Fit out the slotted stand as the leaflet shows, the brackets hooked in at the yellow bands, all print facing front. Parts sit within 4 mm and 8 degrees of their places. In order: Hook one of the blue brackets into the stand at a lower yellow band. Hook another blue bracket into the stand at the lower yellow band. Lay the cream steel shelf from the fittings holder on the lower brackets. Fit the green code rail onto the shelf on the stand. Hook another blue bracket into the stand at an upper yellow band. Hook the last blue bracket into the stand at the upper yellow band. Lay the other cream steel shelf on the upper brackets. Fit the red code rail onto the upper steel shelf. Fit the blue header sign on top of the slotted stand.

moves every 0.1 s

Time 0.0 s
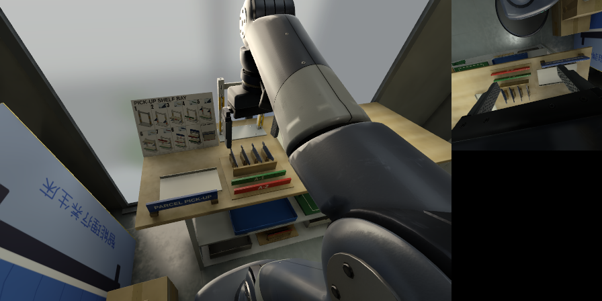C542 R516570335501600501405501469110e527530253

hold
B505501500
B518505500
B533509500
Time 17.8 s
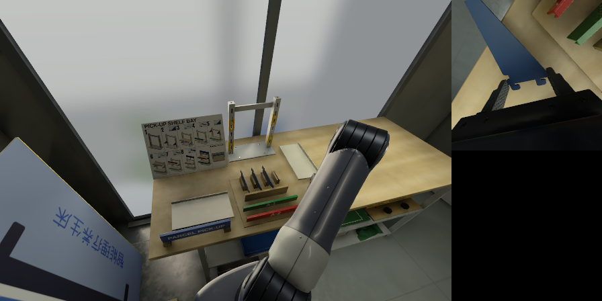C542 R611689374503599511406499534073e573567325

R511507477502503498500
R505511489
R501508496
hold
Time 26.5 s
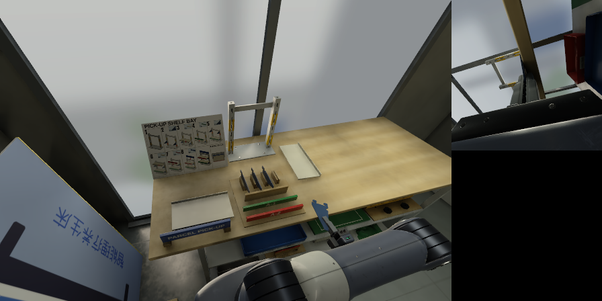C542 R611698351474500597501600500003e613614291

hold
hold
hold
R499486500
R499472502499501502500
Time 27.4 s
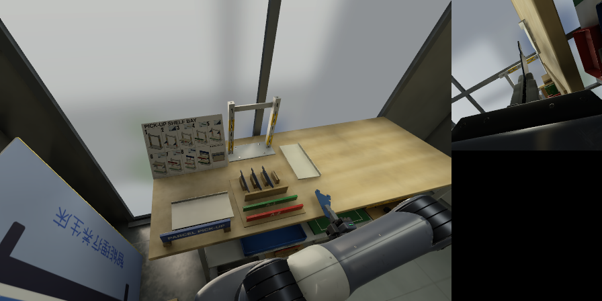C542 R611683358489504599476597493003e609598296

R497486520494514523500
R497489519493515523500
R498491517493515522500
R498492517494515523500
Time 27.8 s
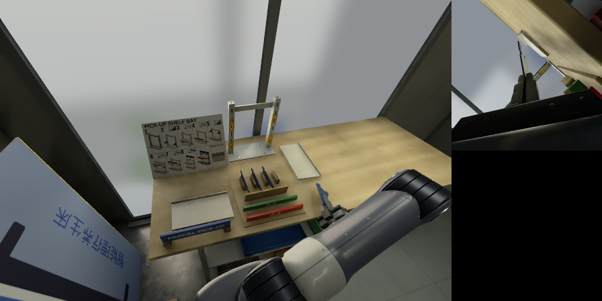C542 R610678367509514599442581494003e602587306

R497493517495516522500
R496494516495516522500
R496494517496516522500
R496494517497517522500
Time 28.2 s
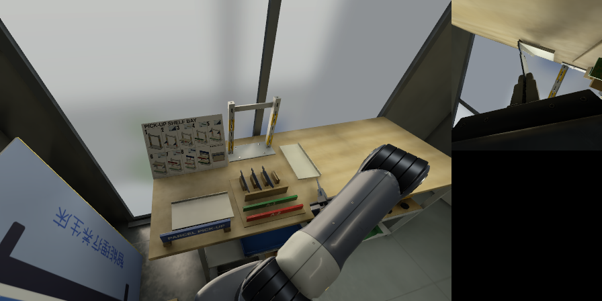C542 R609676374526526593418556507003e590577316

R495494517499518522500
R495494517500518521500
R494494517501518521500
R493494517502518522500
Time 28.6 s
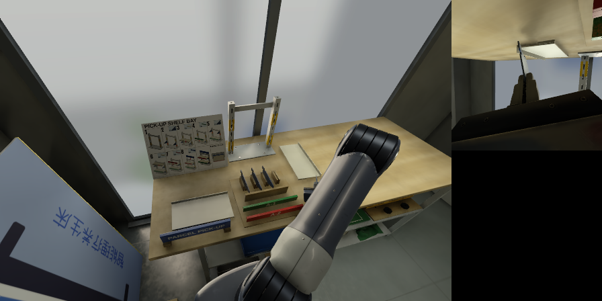C542 R607673382540537584409527532003e577569324

R492494516503518521500
R491494516503518521500
R491495516504518521500
R491496516505517521500
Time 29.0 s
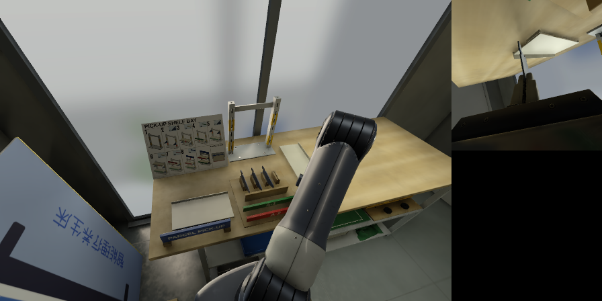C542 R603671390548548574418495557003e564562328

R491497516505517522500
R491498516505517522500
R491499516505516522500
R490499517505516522500
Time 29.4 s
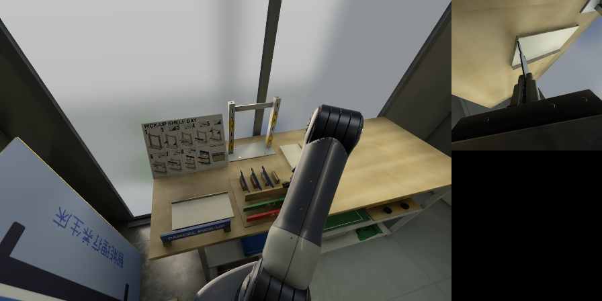C542 R600671397548559565442465574003e557559329

R490500518505516523500
R490501518506515523500
R490500518506515523500
R490500518506514523500
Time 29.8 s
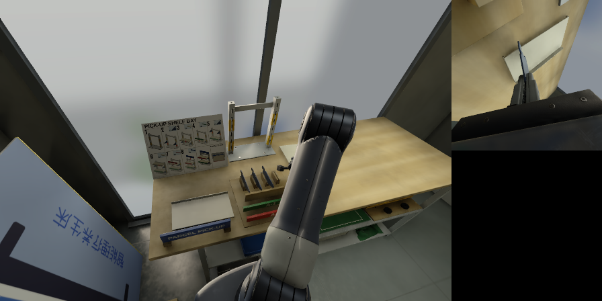C542 R595672405540569560477444580003e554559330

R489500519506514524500
R489500519506514524500
R488500519506513524500
R488500519506513524500
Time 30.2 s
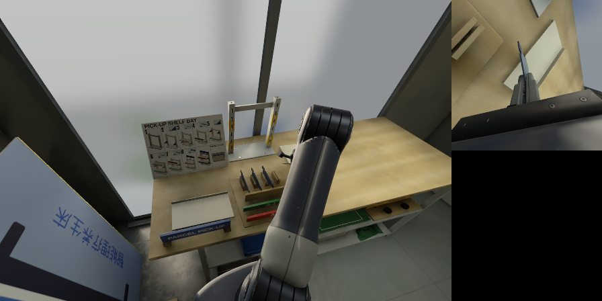C542 R591673414525576560516436575003e554560332

R488499518506513524500
R488499517506513524500
R488499517506513524500
R488499517506513524500
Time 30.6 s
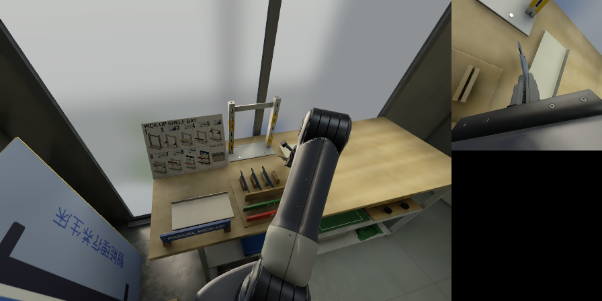C542 R585673422509577564554443562003e556564334

R488499516506513524500
R489498516506513524500
R490498517506513524500
R491498518506513524500
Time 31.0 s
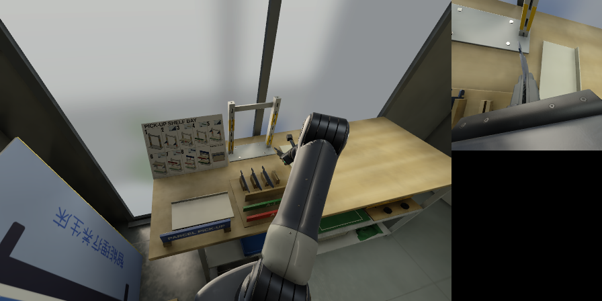C542 R581673430495571570582463543003e558568336

R491498519505513525500
R492497520505512524500
R492498523505511522500
R492499526504509519500
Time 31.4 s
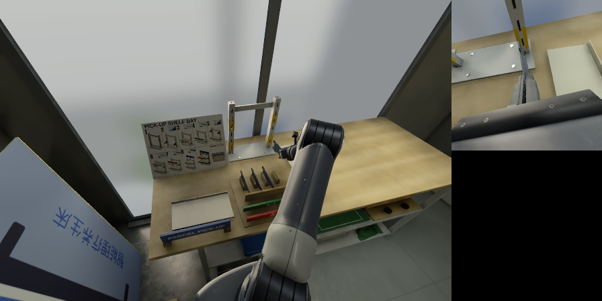C542 R577673440484562577596493526003e560575340

R493501526502505511500
R494501523501502504500
R496500513
R499499503
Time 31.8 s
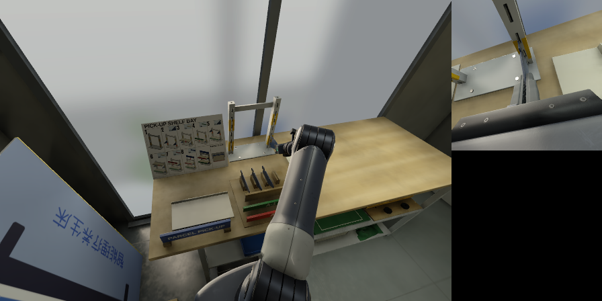C542 R575674448482560578597500522003e559582344

hold
R500498499
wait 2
R499498502
R499497505
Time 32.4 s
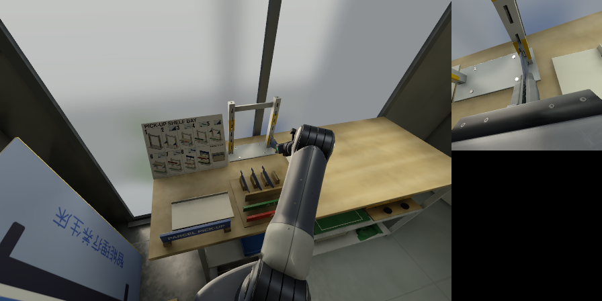C542 R575673449482560578597499522003e559582345

R498497507
R498498508
R497499510
R497499510
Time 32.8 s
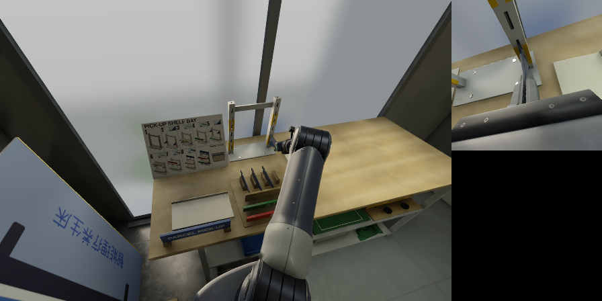C542 R574673453482560578597499522003e558585346

R498501506
R498504503
R499508503
R498509502
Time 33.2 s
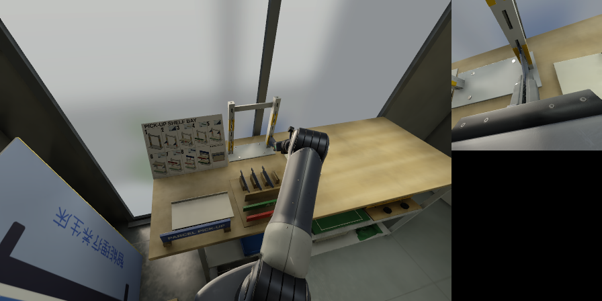C542 R574675454482560578597499522003e558587347

R498505502
R498503502
hold
hold
R498503502500500500521
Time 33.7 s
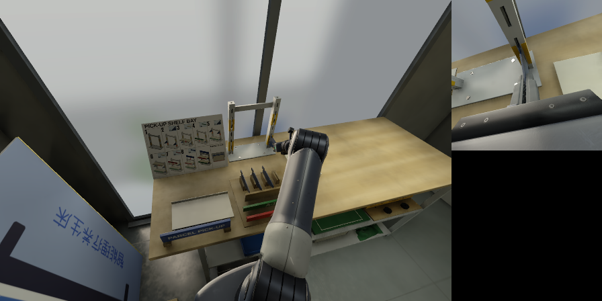C542 R574676454483560578597499522003e558588348

hold
hold
hold
hold
hold
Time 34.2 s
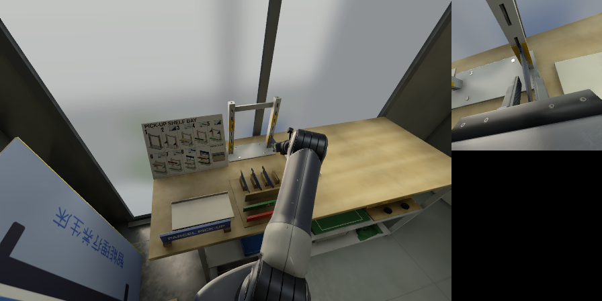C542 R574677454482560578597499522024e558588348

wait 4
R500499498
hold
hold
hold
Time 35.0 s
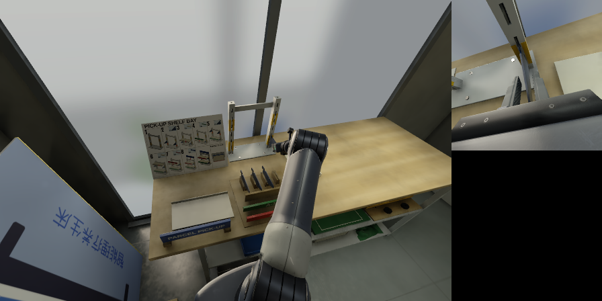C542 R574677454482560578597499522024e558588347

R502491488
R505483477
R507478471
R506477469501501499500
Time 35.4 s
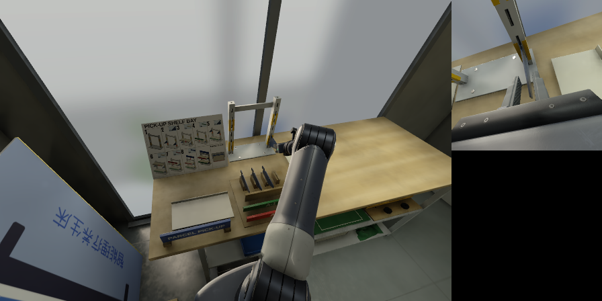C542 R576671446483560578598499522024e559579343

R501477467502502496500
R495478464502503495500
R483486462501502498500
R473495462501500502500
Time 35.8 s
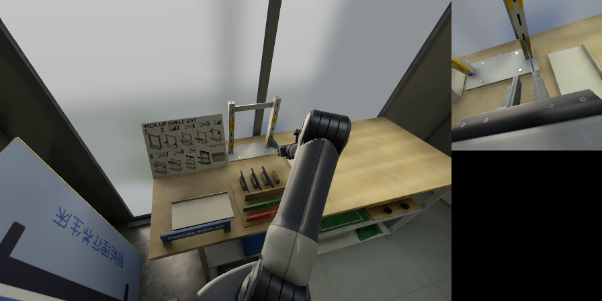C542 R573662431488558580598494519024e556564334

R466501463502499504500
R463502464502498505500
R462503464502497505500
R463503464502498504500
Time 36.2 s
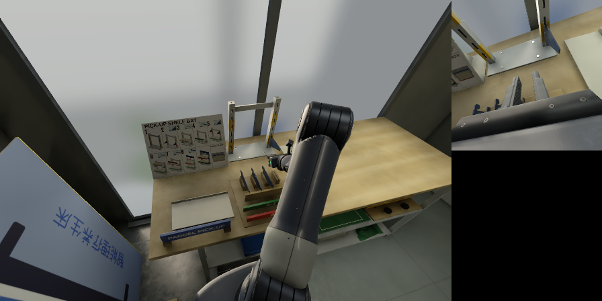C542 R557663415482555582598500521024e551557330

R463504463501498503500
R464505463
R465506462499499501500
R465507463
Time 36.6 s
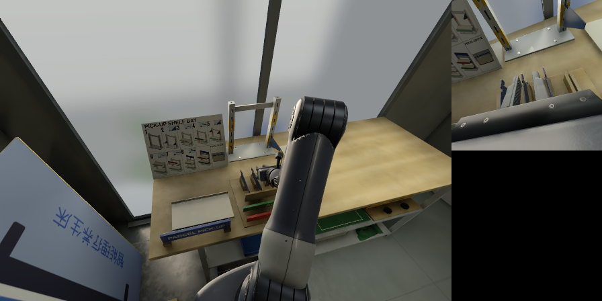C542 R541665399479554582597503523024e545553328

R466510463
R469513464499500499500
R477515471499500497500
R485514479499500497500
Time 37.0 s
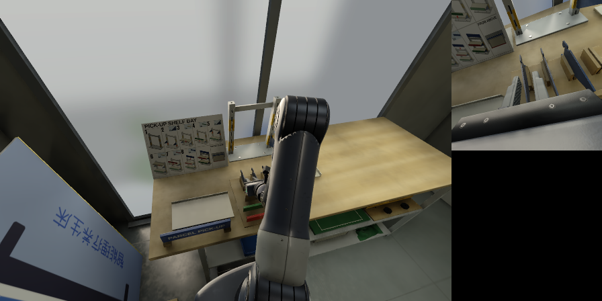C542 R528671384481555581597501522024e538554331

R493508489499500498500
hold
hold
hold
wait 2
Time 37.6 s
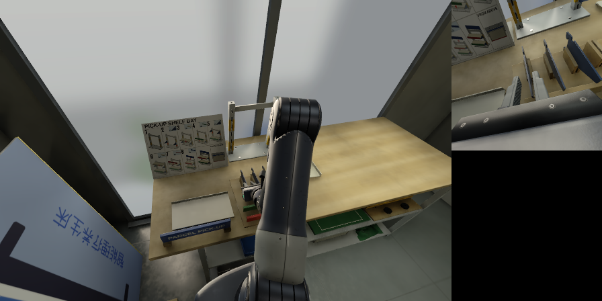C542 R526673382482556581597500522024e537556333

R501500501
hold
hold
hold
R498508505
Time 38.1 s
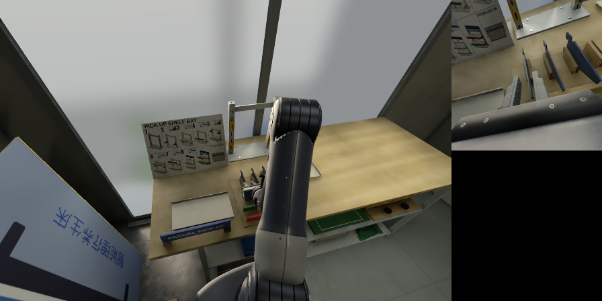C542 R526673382482556581597500522024e537556333

R497516511
R497518514
R497516513
R497514510
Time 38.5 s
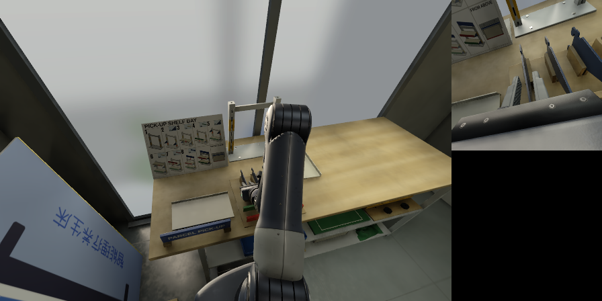C542 R525681388482556581597500522024e536563340

R498510507
hold
R500501500
hold
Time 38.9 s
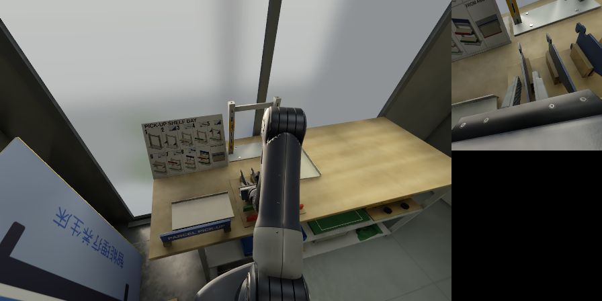C542 R524683390482556581597500522024e535566342

hold
R501499499499500500476
hold
hold
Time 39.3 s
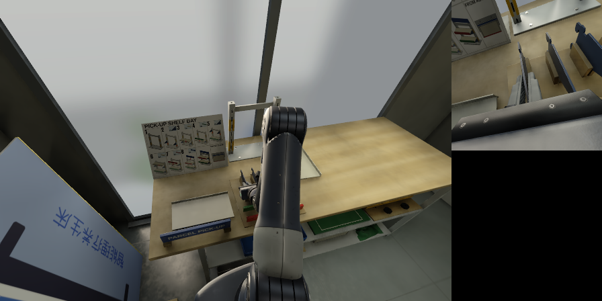C542 R525683390482557580597500522004e535565342

hold
hold
hold
R500486500
R500473500
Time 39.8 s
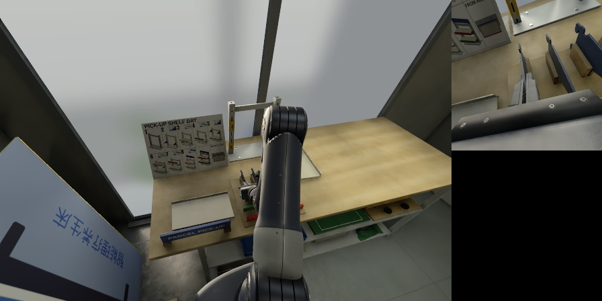C542 R525681390482557580597500522003e535563340

R499468500
R499472502501500500500
R497482514
R494493527
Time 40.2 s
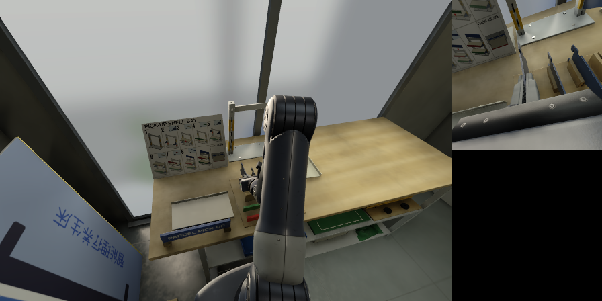C542 R524670393482557580597500522003e533554332

R491499539
R489502546500499500500
R488503549
R488503548
